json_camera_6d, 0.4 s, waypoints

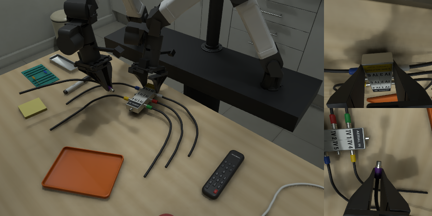R -169 -67 910, 17 84 52, -64 50 -59, 12. L -37 -72 1031, -18 92 35, 86 32 -39, 50. Camera 656, -2 -76 -66
{"right": {"position": [-0.169, -0.067, 0.910], "rotation": [0.751, 0.236, -0.617, -0.639, 0.496, -0.588], "gripper": 0.012}, "left": {"position": [-0.037, -0.072, 1.031], "rotation": [0.474, -0.229, 0.850, 0.861, 0.323, -0.393], "gripper": 0.050}}

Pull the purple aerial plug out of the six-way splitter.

{"right": {"position": [-0.169, -0.066, 0.909], "rotation": [0.751, 0.235, -0.617, -0.639, 0.496, -0.588], "gripper": 0.007}, "left": {"position": [-0.036, -0.060, 1.043], "rotation": [0.478, -0.233, 0.847, 0.859, 0.324, -0.395], "gripper": 0.068}}
